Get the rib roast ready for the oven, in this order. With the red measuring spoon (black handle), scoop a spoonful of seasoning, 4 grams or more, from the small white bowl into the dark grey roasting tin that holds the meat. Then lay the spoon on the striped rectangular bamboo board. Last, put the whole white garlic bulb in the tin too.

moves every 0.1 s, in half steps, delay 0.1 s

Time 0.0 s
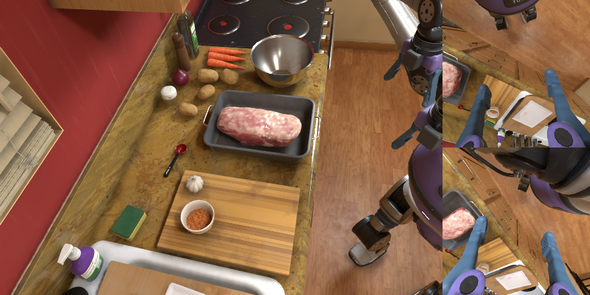C552 R597656401500600500551500414100e585619478 L582647341500600500551500414100e641607289

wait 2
R496498498497504500500
R490494497494508499500
R487492495492512499500
R480488492489518498500e509508513
R473484492486524498500e512510516
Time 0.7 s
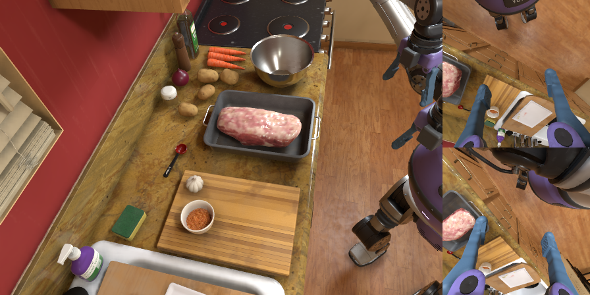C552 R594655400501600495544495410100e586621480 L582647341500600500551500414100e641607289

R465482493482528498500e509516520
R458480493479532498500e508520521
R450476496477538495500e509524523
R442474497475542493500e510528525
R434472500473546492500e508532526
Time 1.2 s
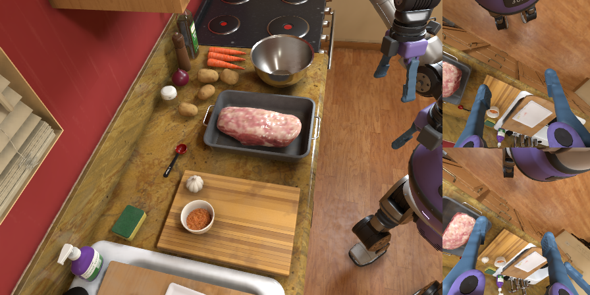C552 R584650398500597478518478404100e588625485 L582647341500600500551500414100e641607289

R426472506469548490500e507536524
R418472512468550489500e506540525
R409476520467554484500e503546525
R402480525467556481500e501546522
R396486530466556480500e499548520
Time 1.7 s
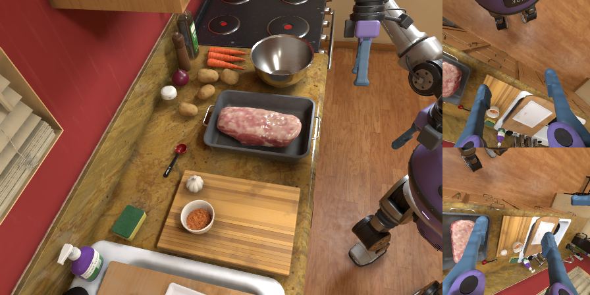C552 R560642402493585448464450421100e589639493 L582647341500600500551500414100e641607289

R391494536465556478500e496554518
R387504541464558474500e489558513
R382516542466558470500e486556508
R381528540468556469500e482554503
R382540537470554468500e476556497
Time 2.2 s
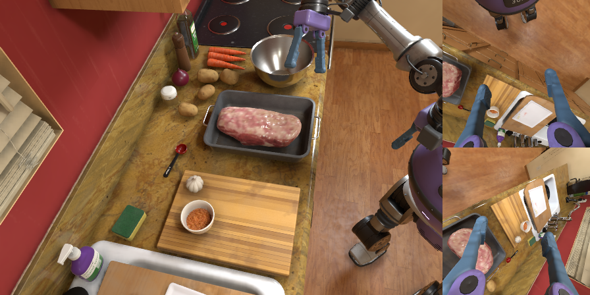C552 R529643412480568430420447472100e586654496 L582647341500600500551500414100e641607289

R384552533471552466500e471556494
R385564528474550467500e469548488
R389570520477548467500e467544481
R395578511480546465500e464540477 Le498500501
R400582500483544466500e462534473
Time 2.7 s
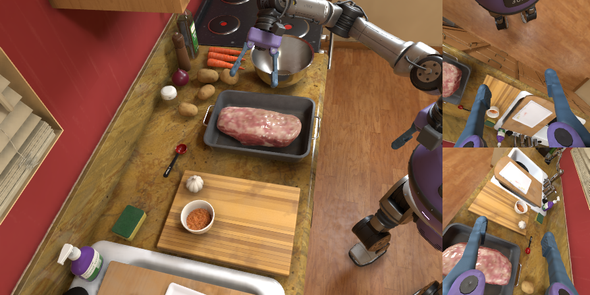C552 R497660420466558426406477525100e577668491 L582647341500600500551500414100e641607289

R405582494486542470500e462524471
R413584488490540473500e462520468
R421578485494538475500e460512464
R426574482497534478500e461506462
R432566480500534483500e462504461
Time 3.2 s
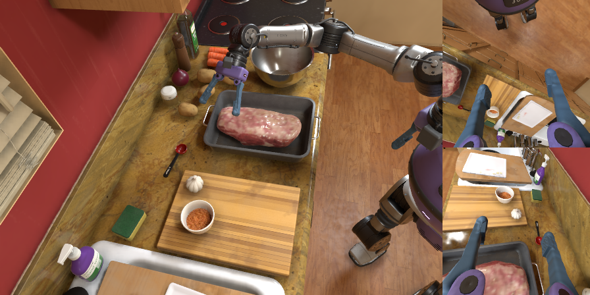C552 R473682417457562434420507559100e566673481 L582647341500600500551500414100e641607289

R437558481502532486500e465498461
R441548483505530489500e468488461
R445536488504530492500e472484464
R449526490507528495500e473486462
R453520492507526500500e475488464
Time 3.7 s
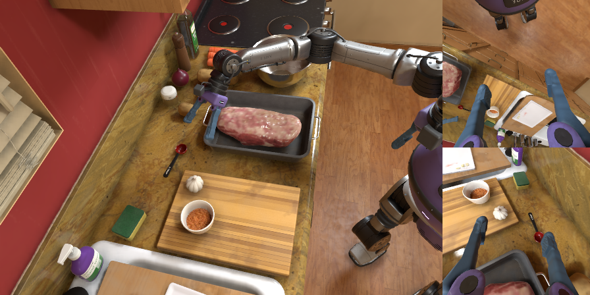C552 R456696413448569450441514580100e557671470 L582647341500600500551500414100e641607289

R456510497508524501500e480482468
R458502500508520504500e482478471
R462494502506518505500e485478472 Le499500498
R466490504506518505500e490480475
R472488505506516505500e489482478
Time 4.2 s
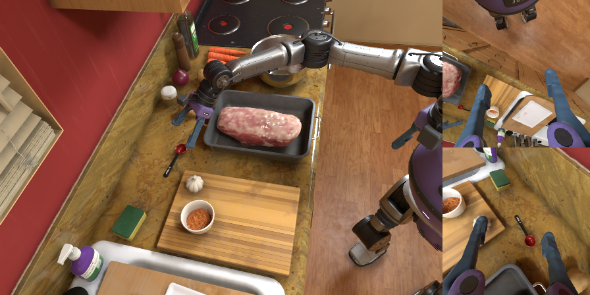C552 R444697412438571466458507590100e552665461 L582647341500600500551500414100e640607289

R475486506506512508500e494484485
R479484508505510507500e495484486
R483486504503510505500e495484486
R488490504503508505500
R492492503
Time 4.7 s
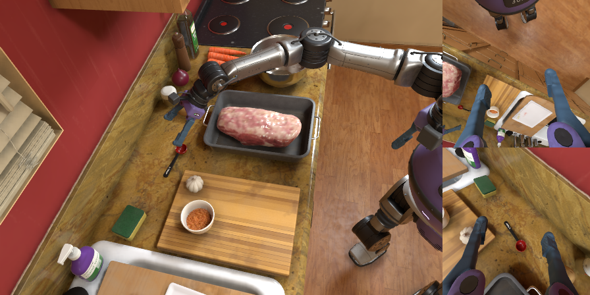C552 R438693414431569476468501595100e550661457 L582647341500600500551500414100e640608289

hold
hold
hold
hold
R494518499500500500493
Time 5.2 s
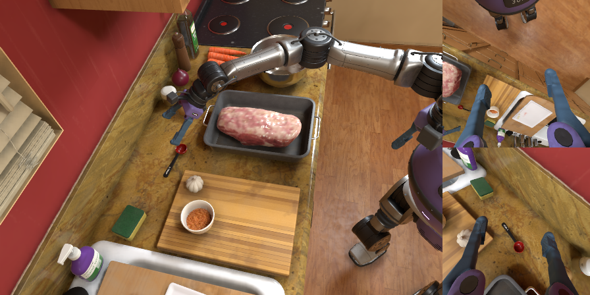C552 R438693414431568477469500595100e550661457 L582647341500600500551500414100e640608289

R489540498500500500475
R482570496
R478588493500502500470
R477594492
R478588493501500502493
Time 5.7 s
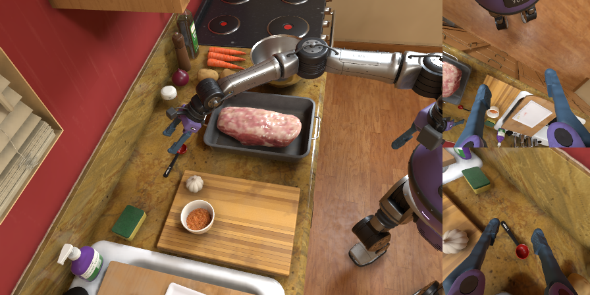C552 R433712413431568478469500595060e547669450 L582647341500600500551500414100e640608289

R485566496
R492540499
R497516500
R499504498
hold
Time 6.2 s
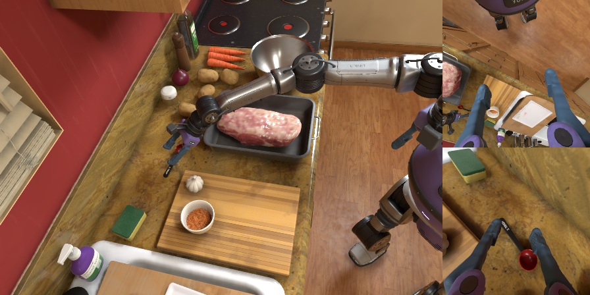C552 R430722412430568478469500595054e546675445 L582647341500600500551500414100e640608289

R500500500
hold
hold
R500508500
R497518500
R494532499
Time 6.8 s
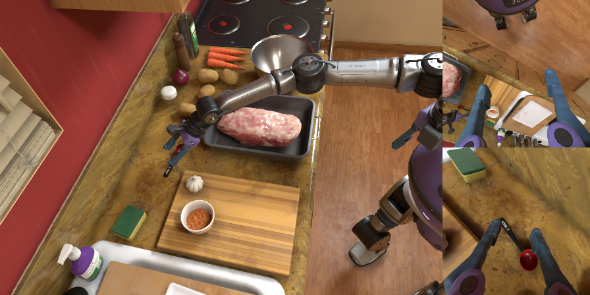C552 R430724412430568478469500595054e546676444 L582647341500600500551500414100e640608289

R493542497
R495540496
R497532500
R498522501
R498512501
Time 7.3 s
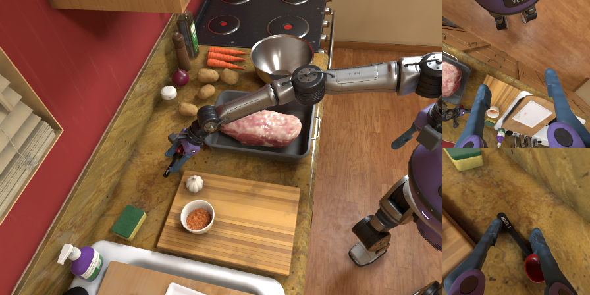C552 R429733412430568478469500595054e545681438 L582647341500600500551500414100e640608289

hold
hold
R500502500499500498460
R500502500499500498460
R500502500500500500460
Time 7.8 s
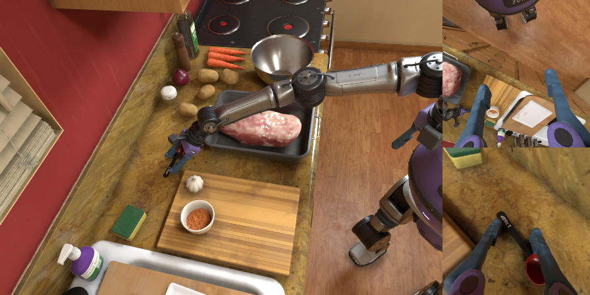C552 R429734412431568477469500595054e545681437 L582647341500600500551500414100e640608289

R499502498500500500460
R500502497500500500466
hold
hold
R500502503
